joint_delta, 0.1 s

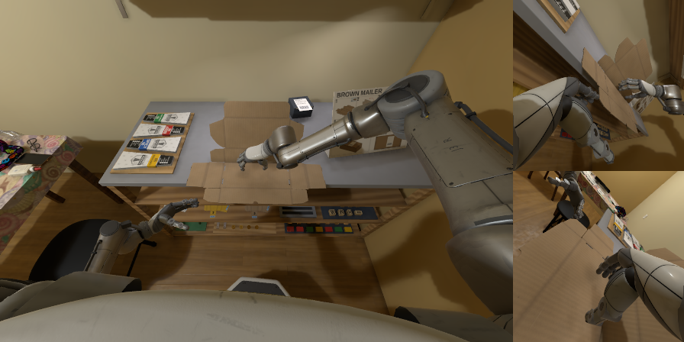R joints 86 27 -120 90 58 -4 18, 620 64 859, 17 2 -99, 0 100 2, 79, tips 11 3 134, 25 98 136, 6 99 135, -11 99 131. L joints -22 26 10 104 110 -58 13, 395 290 835, 8 -100 -1, -96 -8 26, 104, tips 9 10 133, 25 -111 135, 6 -112 136, -11 -113 131. Torso joints 801. Base. Head 5 53. Camera 129 8 1491, 60 5 -80, 9 -100 0

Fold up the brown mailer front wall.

R562444390462590601516499t500499500i500500500m500499499r500500500 L511475467489475516492500t500500500i500498500m500501500r500500500 B500500500 E501500
